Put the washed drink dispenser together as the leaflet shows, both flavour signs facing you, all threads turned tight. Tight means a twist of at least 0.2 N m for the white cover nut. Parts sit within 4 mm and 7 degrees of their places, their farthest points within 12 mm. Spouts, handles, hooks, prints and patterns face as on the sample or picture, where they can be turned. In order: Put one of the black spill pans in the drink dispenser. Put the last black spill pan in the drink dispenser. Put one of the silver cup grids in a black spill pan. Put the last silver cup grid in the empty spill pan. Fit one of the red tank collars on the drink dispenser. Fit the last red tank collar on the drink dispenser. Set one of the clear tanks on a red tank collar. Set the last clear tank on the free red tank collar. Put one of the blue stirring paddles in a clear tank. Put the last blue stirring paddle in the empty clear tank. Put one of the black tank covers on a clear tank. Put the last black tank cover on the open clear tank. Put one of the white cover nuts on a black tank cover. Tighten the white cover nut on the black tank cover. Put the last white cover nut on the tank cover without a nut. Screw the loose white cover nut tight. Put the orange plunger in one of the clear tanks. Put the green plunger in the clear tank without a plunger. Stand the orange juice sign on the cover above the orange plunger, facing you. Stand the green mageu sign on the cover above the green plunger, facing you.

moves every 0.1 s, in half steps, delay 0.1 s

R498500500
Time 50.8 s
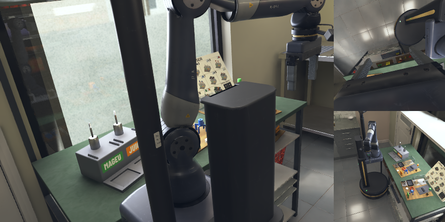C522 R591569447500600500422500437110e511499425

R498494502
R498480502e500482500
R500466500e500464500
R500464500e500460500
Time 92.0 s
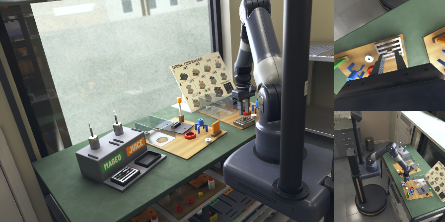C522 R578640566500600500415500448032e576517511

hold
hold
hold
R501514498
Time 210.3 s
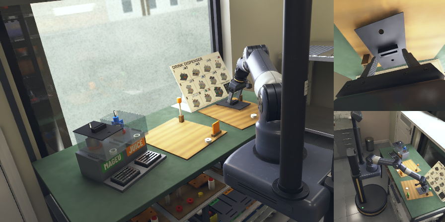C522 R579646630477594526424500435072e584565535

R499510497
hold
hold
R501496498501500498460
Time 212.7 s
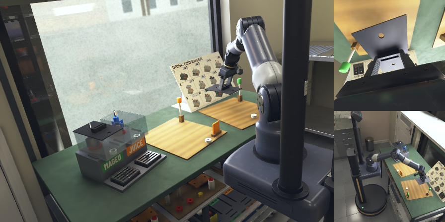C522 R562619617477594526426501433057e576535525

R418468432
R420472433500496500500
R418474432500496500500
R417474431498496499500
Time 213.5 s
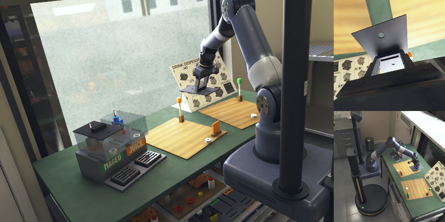C522 R524607586476594524430500429057e558511502

R418476432499496502500
R418476432500496500500
R420474433500496500500
R417474431499496502500
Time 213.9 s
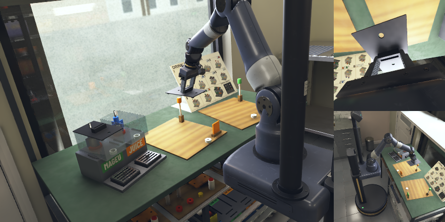C522 R506602571476594524432501427057e552505492

R418474432499496502500
R418476429500496500500
R419474430502496501500
R418474432
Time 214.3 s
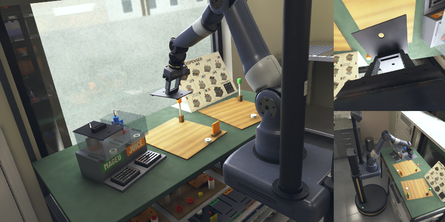C522 R490598558475594523433501425057e548503486

R420474433499496502500
R418474432
R418476432500496500500
R418476432500496500500
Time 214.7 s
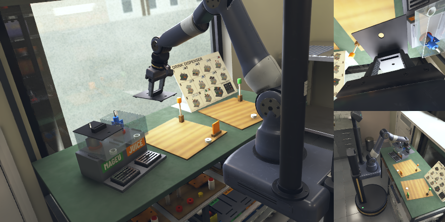C522 R469592542474594523435500424057e541502477

R419476430499496502500
R421478431499496502500
R419480430500494500500
R420486433
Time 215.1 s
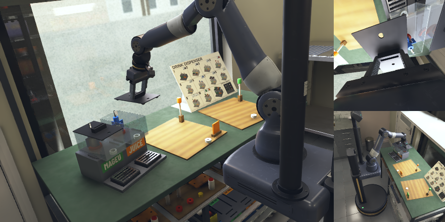C522 R451587527474594521438500422057e533504472

R430500440
R444514452501498503500
R470522472
R492522490
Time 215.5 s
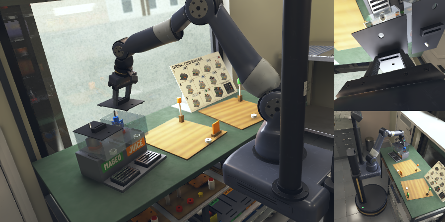C522 R439589517473594521439500421057e527507470

R503516499
R504508501
hold
R503498499
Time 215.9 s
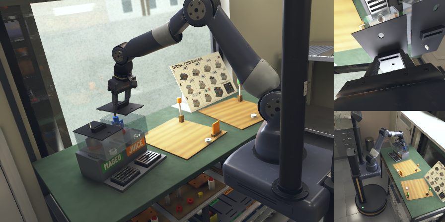C522 R439592517473594521439500421057e525508470

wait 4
R506498502
hold
hold
hold
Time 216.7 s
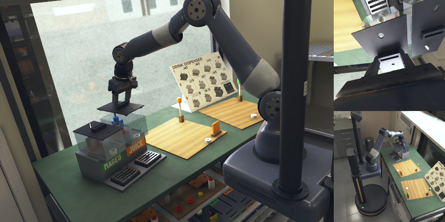C522 R439593517473594521439500421057e526508470

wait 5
R503510499500498500500
R503520499
R503522499
R504520501
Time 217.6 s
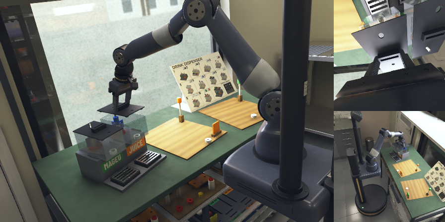C522 R439595517473594521440500420057e525508470

R504520501
R503518499
R503516499
R503516499
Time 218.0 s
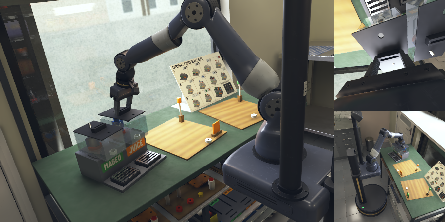C522 R439600517473594521440500420057e524510471

R503516499
R503514499
hold
hold
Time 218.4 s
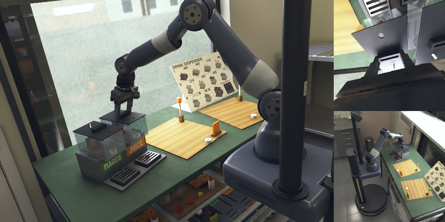C522 R439603517473594521440500420057e522511471

hold
R503498499500500500510
hold
hold
hold
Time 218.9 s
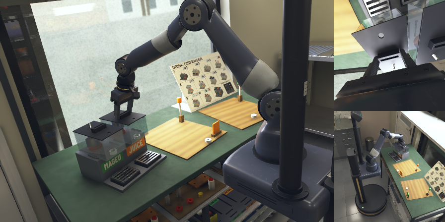C522 R439603517473594521440500420067e522511471

R502494501
R502480501
R507466500
R528454502
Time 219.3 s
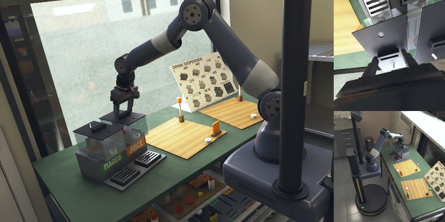C522 R439601517473594521440500420067e524510471

R552454506500498500476
R577474512500496500500
R596500512500496500500
R603518512500496500500
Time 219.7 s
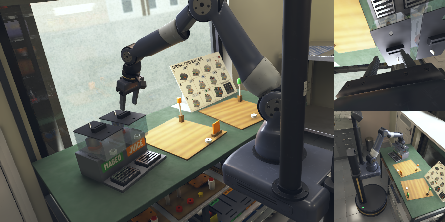C522 R451595519472594521441500419052e535502469

R605526514500496500500
R600530513500496500500
R602534514500496500500
R603534512498496499500
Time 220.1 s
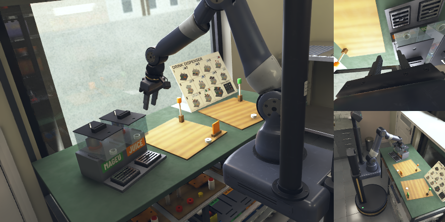C522 R470600521471594520443500418043e543498468

R600534513498496499500
R600534513500496500500
R600534513500496500500
R599538512501496498500
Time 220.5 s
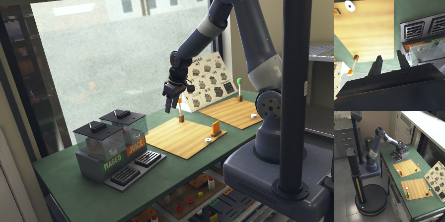C522 R492608524470594518446499416043e552495469

R594544511501496498500
R591554512500496500500
R584562512500496500500
R574574509501496498500
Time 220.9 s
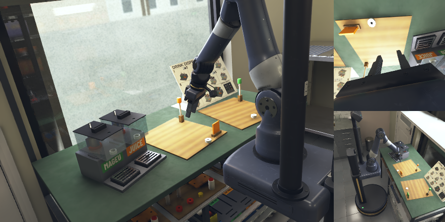C522 R514619527470594517449499414043e557496476

R559580506
R541580504501498498500
R523572501
R509552501
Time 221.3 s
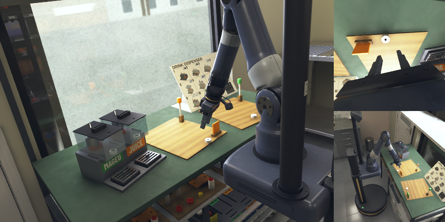C522 R525636528470594517450500413043e555504491

R503532499
R501516498
R501508498
hold
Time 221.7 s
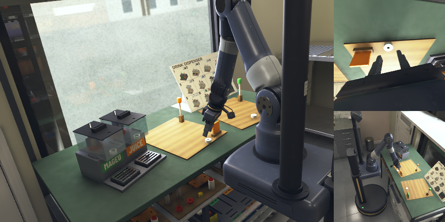C522 R526642528470594517450500413043e553507495

hold
R500498500
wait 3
R500500500
R498500499
hold
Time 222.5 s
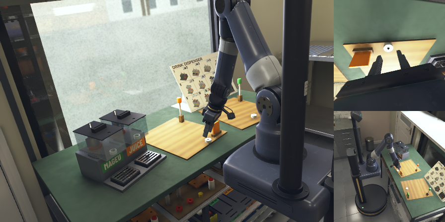C522 R526643528470594517450500413043e553507496

hold
hold
R503514499
R503528499
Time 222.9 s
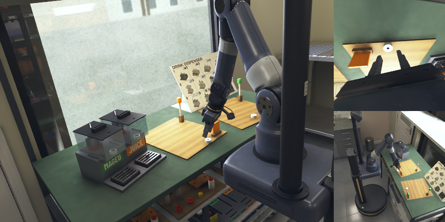C522 R526644528470594518450500413043e552508496

R500536500
R500534500
R501524498
R501514498
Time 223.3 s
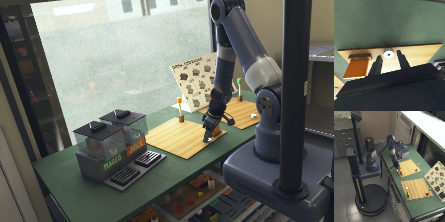C522 R526651528470594517450500413043e550514502

R501506498
hold
hold
R501498498500498500460
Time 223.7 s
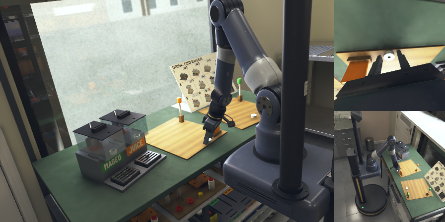C522 R526652528470594517450500413043e549514503

R501498498500498500460
R502498501500500500460
R502500501500502500467
R501500498
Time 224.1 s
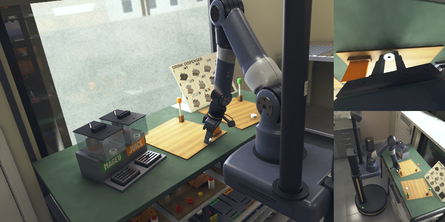C522 R526652528470594517451500413028e550514503

hold
hold
hold
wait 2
R500482500
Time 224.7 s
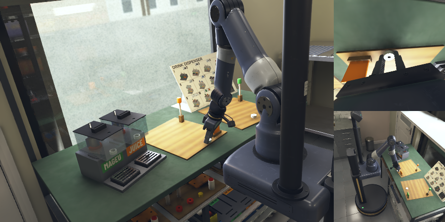C522 R526652528470594517450500413028e550514503

R498460499500498500500
R488438492499494502500
R477422487499492502500
R464416478500486500500
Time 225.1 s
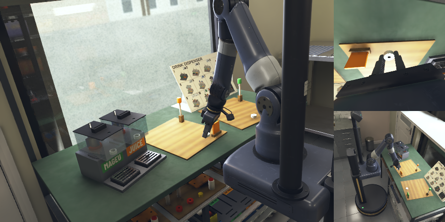C522 R523639527469594516454500411028e553505492

R449416468500480500500
R436422459500476500500
R428430456500472500500
R422438454498470499500
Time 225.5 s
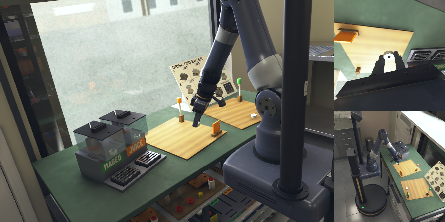C522 R512624520467594512467501406028e554498479

R418444453497468501500
R415448454499468502500
R411450456499468502500
R410450462499470502500
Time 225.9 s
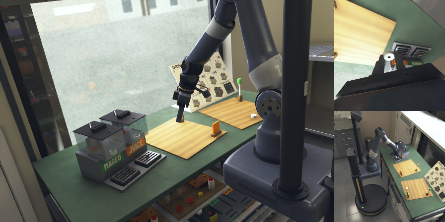C522 R492611509466594502493500400028e552495467

R408452468499472502500
R404454473500472500500
R404456478500472500500
R403460482499474502500
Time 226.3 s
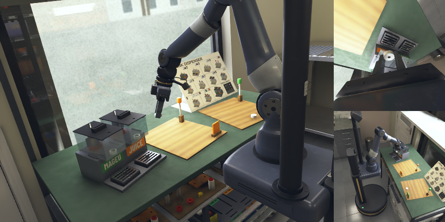C522 R471601503467594495514500401028e546497466

R404460485499476502500
R403460487499476502500
R403462489501476503500
R399462491501476503500
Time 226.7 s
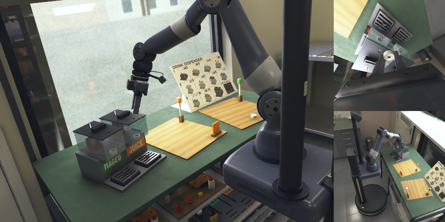C522 R452594500468594490530500405028e537501468

R401462493499478502500
R401464495500478500500
R399468496502476501500
R403476496501478503500
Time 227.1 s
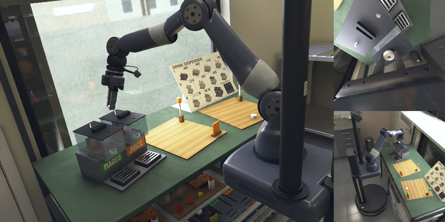C522 R427585499471594484548500412028e518514473

R406484496499480502500
R420504496499482502500
R437530496501486503500
R461538497501490503500
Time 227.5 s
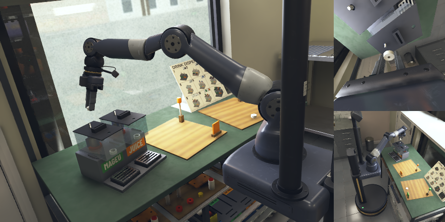C522 R411586498473594480559499419028e505530476

R486532500
R500520500
R504510501
hold
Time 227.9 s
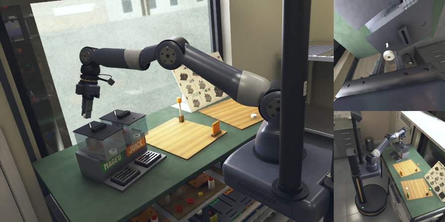C522 R407593498473594479561500421028e500539477

R502500501
hold
hold
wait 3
R506496499
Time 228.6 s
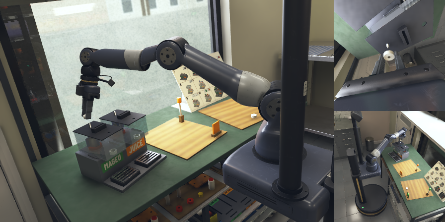C522 R407593498473594479561500421028e500539477

hold
hold
R504498501
hold
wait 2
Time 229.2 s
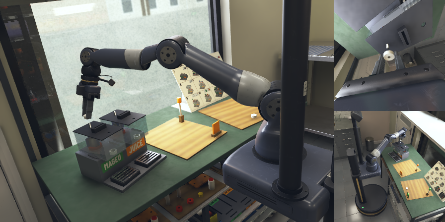C522 R407593498473594479561500421028e501538477

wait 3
R503510499
R503522499499500502500
R503524499
R503520499
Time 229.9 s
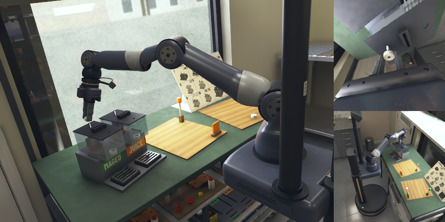C522 R407597498473594479561500421028e501538477

R503518499
R503518499
R503516499
R504514498
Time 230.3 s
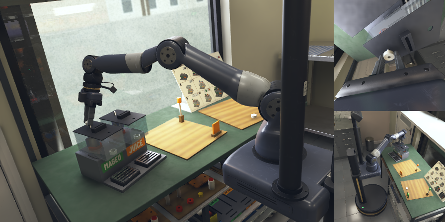C522 R407601498473594479561500421028e500539477

hold
R503500499
hold
hold
hold
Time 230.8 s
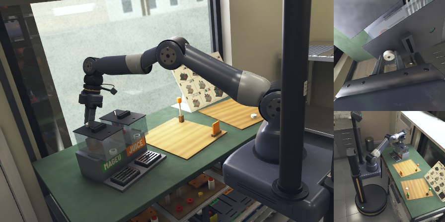C522 R407602498473594479561500421028e500539477

R503498499500500500512
hold
hold
hold
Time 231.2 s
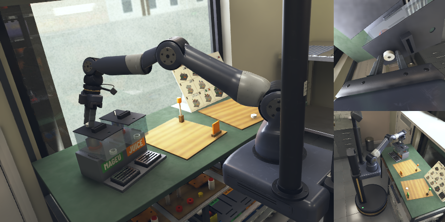C522 R407602498473594479561500421040e500539477

R504496501501500498500
R504498501508500491500
R504500501515500481500
R504502501519500476500
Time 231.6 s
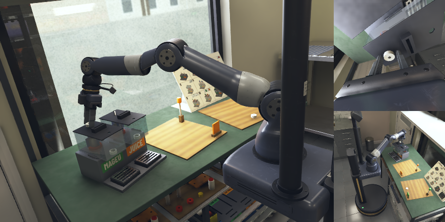C522 R407602498480597484561500421040e497543476

R509502501519500476500
R510500500513500485500
hold
hold
